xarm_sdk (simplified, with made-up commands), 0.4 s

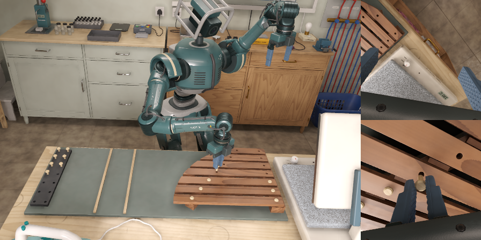R 497 -244 97, 0 0 -100, -6 100 0, 15. L 414 117 451, 1 0 -100, 0 100 0, 110. Base. Camera 1175 -984 952, -66 52 -55, 59 81 5
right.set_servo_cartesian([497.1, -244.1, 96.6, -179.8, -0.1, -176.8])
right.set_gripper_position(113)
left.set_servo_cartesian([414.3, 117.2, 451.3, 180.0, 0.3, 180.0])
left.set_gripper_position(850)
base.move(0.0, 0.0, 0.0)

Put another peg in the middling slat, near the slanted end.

right.set_servo_cartesian([497.2, -242.5, 89.9, -179.8, -0.1, -176.7])
right.set_gripper_position(0)
base.move(0.2, 0.1, 0.0)
